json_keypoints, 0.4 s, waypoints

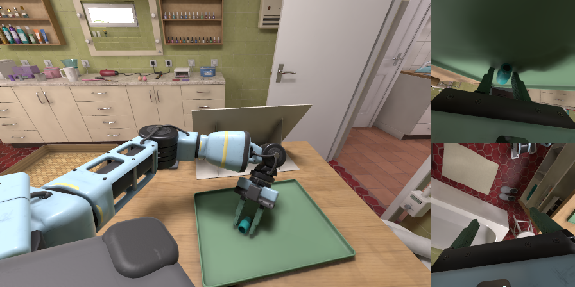R 355 -336 254, 0 0 -100, 0 100 0, 110. L 445 231 21, -65 -17 -74, 26 -96 -1, 38. Base. Head 48 32. Camera 188 66 473, 57 63 -53, 74 -67 0
{"right": {"points": [354.7, -336.3, 374.5, 354.9, -401.3, 254.5, 354.8, -271.3, 254.5]}, "left": {"points": [522.0, 251.4, 110.3, 452.1, 203.2, 20.7, 437.0, 258.9, 21.2]}, "base": [0.0, 0.0, 0.000], "head": [0.836, 0.558]}

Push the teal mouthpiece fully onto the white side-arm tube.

{"left": {"points": [480.7, 240.1, 137.1, 453.5, 203.7, 22.4, 437.8, 259.3, 23.0]}, "base": [-0.1, 0.0, 0.000], "head": [0.834, 0.558]}
